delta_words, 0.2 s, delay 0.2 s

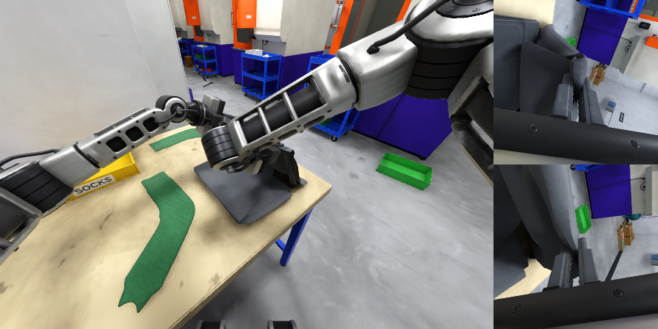R 83 260 366, 59 46 66, 35 -89 30, 8. L -44 260 518, 68 45 58, 34 -89 29, 9. Base. Head 0 41. Camera 430, 0 66 75, 100 0 0

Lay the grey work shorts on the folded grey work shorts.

R left 5 down 2 near 4 tipleft 1 close 3 L left 6 down 2 near 4 tipnear 1 tipleft 1 close 4
